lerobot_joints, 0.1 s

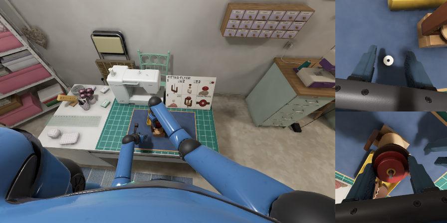R joints -38 36 55 0 -91 -10, 520 132 202, 0 0 -100, -74 67 0, 57. L joints 12 -11 90 16 -48 151, 462 249 78, 54 -10 -84, -18 -98 0, 50. Torso joints 788. Base. Camera 100 9 978, 56 7 -83, 13 -99 0
{"right_j1.pos": -38.4, "right_j2.pos": 35.9, "right_j3.pos": 55.4, "right_j4.pos": -0.2, "right_j5.pos": -91.2, "right_j6.pos": -9.5, "right_grip.pos": 61, "left_j1.pos": 11.9, "left_j2.pos": -11.5, "left_j3.pos": 89.9, "left_j4.pos": 16.0, "left_j5.pos": -48.3, "left_j6.pos": 150.6, "left_grip.pos": 53, "t1.pos": 788.5, "forward.pos": 0.0, "left.pos": 0.0, "turn_left.pos": 0.0}

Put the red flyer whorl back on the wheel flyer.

{"right_j1.pos": -38.4, "right_j2.pos": 35.9, "right_j3.pos": 55.1, "right_j4.pos": -0.2, "right_j5.pos": -90.9, "right_j6.pos": 16.0, "right_grip.pos": 50, "left_j1.pos": 11.9, "left_j2.pos": -11.4, "left_j3.pos": 89.8, "left_j4.pos": 16.0, "left_j5.pos": -48.4, "left_j6.pos": 150.6, "left_grip.pos": 53, "t1.pos": 788.3, "forward.pos": -0.1, "left.pos": 0.0, "turn_left.pos": 0.0}
